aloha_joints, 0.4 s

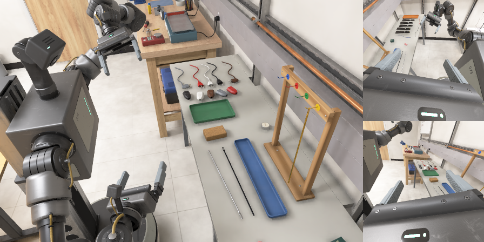R joints 7 60 51 125 -69 51 -116, 352 -361 1124, 30 95 -7, 89 -25 38, 110. L joints 119 27 -45 128 -66 17 -56, 325 -14 1273, 17 -85 -50, -96 -3 -28, 110. Torso joints 621. Camera 426 -821 1656, 7 77 -64, 98 -16 -8
[2.070, 0.477, -0.787, 2.227, -1.143, 0.288, -0.972, 1.00, 0.121, 1.042, 0.882, 2.180, -1.199, 0.895, -2.026, 1.00, 0.621]

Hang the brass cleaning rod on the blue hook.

[2.083, 0.475, -0.789, 2.207, -1.144, 0.300, -0.978, 1.00, 0.138, 1.053, 0.877, 2.177, -1.191, 0.896, -2.006, 1.00, 0.597]
